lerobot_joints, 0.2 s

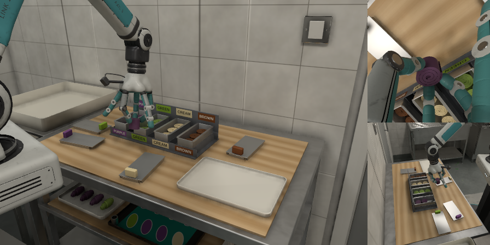R joints -15 26 107 1 58 2, 504 125 125, -20 -5 -98, 96 20 -20, 31, tips 0 -22 146, 98 -32 141, 14 20 146, -14 20 146, -94 -31 143. Torso joints 713. Base. Camera -31 -641 492, 65 65 -39, 70 -71 -2
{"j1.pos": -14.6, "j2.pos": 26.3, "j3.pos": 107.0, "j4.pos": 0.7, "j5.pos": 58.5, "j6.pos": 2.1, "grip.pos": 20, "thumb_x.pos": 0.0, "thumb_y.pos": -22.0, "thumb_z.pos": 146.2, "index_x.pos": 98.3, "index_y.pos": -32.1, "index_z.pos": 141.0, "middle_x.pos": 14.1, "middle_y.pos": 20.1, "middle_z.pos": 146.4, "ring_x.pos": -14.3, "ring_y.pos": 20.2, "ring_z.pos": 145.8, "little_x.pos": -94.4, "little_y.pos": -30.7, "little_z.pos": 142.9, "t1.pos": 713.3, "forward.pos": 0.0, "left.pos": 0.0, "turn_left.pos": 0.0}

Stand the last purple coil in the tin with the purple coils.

{"j1.pos": -19.9, "j2.pos": 28.2, "j3.pos": 104.1, "j4.pos": 2.2, "j5.pos": 60.3, "j6.pos": 6.5, "grip.pos": 11, "thumb_x.pos": 0.0, "thumb_y.pos": -17.2, "thumb_z.pos": 144.0, "index_x.pos": 102.1, "index_y.pos": -33.2, "index_z.pos": 138.1, "middle_x.pos": 11.3, "middle_y.pos": 16.8, "middle_z.pos": 144.9, "ring_x.pos": -12.4, "ring_y.pos": 16.5, "ring_z.pos": 143.8, "little_x.pos": -94.1, "little_y.pos": -30.6, "little_z.pos": 143.1, "t1.pos": 713.3, "forward.pos": 0.0, "left.pos": 0.1, "turn_left.pos": 0.0}
